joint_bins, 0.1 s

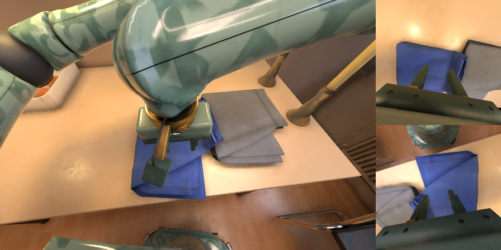R joints 136 4 -94 117 137 -95 129, 384 36 115, 6 -2 -100, -17 99 -3, 47. L joints 113 22 -78 91 139 -124 -56, 568 63 116, -4 -7 -100, 18 -98 6, 48. Torso joints 112. Base. Head 5 55. Camera 253 6 388, 57 5 -82, 9 -100 0

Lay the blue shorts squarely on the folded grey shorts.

129 119 128 120 131 128 128 117 126 137 129 136 127 129 126 118 128 128 128 128 128 128
